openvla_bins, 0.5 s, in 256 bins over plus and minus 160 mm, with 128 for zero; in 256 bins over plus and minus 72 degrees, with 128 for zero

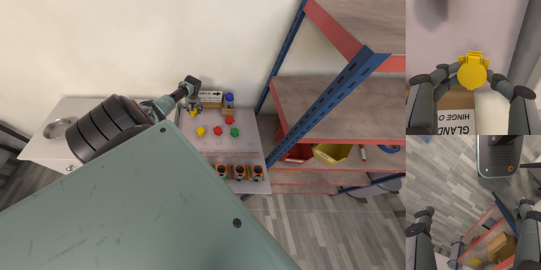R 262 533 485, 1 54 84, -63 -65 42, 126, tips 0 -75 146, 12 74 147, -12 74 147. L -62 -154 962, -4 44 90, -100 -8 -1, 37, tips 0 27 145, 12 -28 146, -12 -28 147. Base. Head 51 57. Camera 795, 0 -54 -84

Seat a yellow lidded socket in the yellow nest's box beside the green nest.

128 128 128 128 128 128 255 128 128 128 128 128 128 128 128 128 144 196 58 126 128 126 44 128 126 127 128 129 128 128 129 128 128 128 128 128 128
